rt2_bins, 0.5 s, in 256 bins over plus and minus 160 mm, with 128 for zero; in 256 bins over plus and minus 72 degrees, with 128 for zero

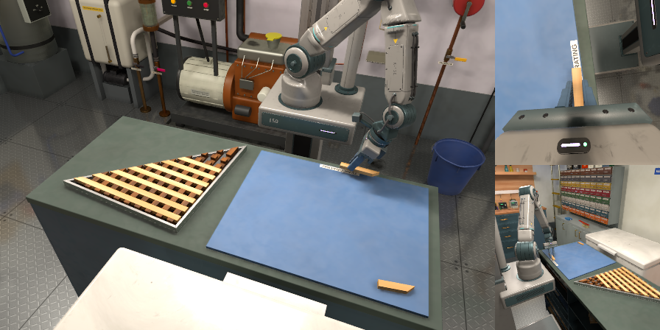R 310 241 47, -3 -40 -92, -100 7 0, 18. Base. Camera 1286 243 791, -73 -27 -63, -35 94 0

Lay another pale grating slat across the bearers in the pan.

0 136 103 147 127 129 98 255 128 128 128
